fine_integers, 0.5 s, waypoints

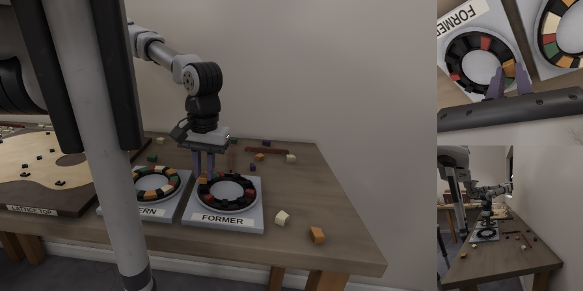R 309 -291 918, 0 -1 -100, 44 90 -1, 20. Base. Camera -157 -253 1220, 89 -14 -44, -14 -99 2
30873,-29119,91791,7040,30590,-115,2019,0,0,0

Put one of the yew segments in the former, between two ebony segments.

30744,-29343,90954,7040,30592,-116,18,-6,-3,0
